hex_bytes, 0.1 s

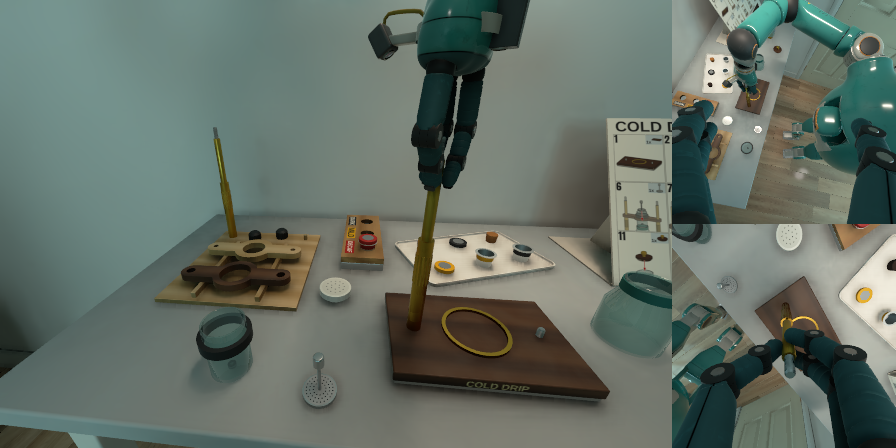R 100 63 270, 0 100 1, 59 0 81, 0, tips 0 -9 145, 12 9 146, -12 7 146. L -125 -329 164, 69 72 -6, 9 -17 -98, 126, tips 0 75 145, 12 -74 147, -12 -74 147. Base. Head -9 24. Camera 1052, 0 41 91, 100 0 0

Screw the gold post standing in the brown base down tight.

8067FD8097F27F8A8EFFF800800800800800800800800800800800800800800800000800800800800800800800800800800800800800800
